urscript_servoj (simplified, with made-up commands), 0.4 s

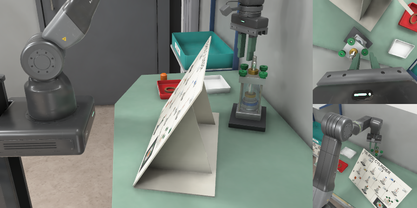R joints -10 45 60 0 75 -17, 665 44 207, 0 0 -100, -47 88 0, 28. Torso joints 502. Base. Camera 373 -956 531, 1 90 -44, 100 -2 -2
servoj([-0.1809, 0.7810, 1.0529, -0.0006, 1.3095, -0.3038])
rq_move(189)
set_torso([0.502])
set_base([0.000, 0.000, 0.0000])

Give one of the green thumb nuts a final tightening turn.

servoj([-0.1809, 0.8099, 1.0933, -0.0006, 1.2396, -0.3030])
set_base([0.000, 0.000, 0.0001])
